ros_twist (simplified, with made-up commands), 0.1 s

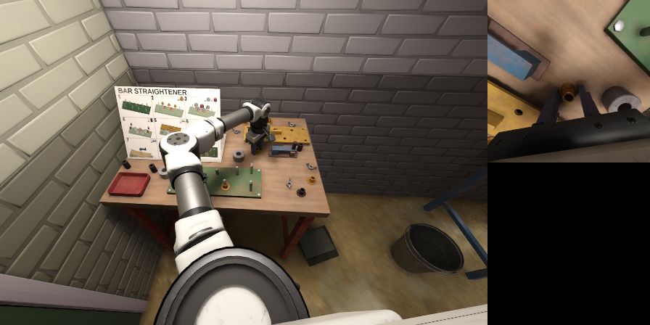R 836 -150 19, 0 0 -100, -64 77 0, 37. Base. Camera 247 -10 631, 64 -9 -76, -13 -99 0

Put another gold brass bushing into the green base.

twist: {linear: {x: 0.000, y: 0.000, z: 0.000}, angular: {x: 0.00, y: 0.00, z: 0.00}}
gripper: {position: 0.005}
cmd_vel: {linear: {x: 0.000, y: 0.000}, angular: {z: 0.00}}
